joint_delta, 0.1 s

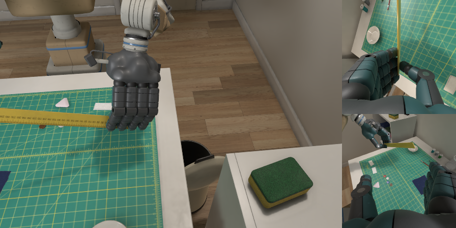R joints 43 25 111 64 -92 75, 605 -74 1031, 42 70 -57, 86 -52 -1, 156, tips 0 -96 181, 43 93 184, 14 93 184, -14 93 184, -43 93 184. L joints 40 34 90 43 -92 36, 700 303 893, 51 -22 -83, -82 -40 -40, 0, tips 0 13 179, 43 -10 183, 14 -10 183, -14 -10 183, -43 -10 183. Torso joints 414. Camera 1143 380 1423, -65 6 -76, 10 100 -1

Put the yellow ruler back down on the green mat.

R500500500501500500500t500500500i500500500m500500500r500500500l500500500 L544466409417507392500t500481491i500508497m500508497r500508497l500507497
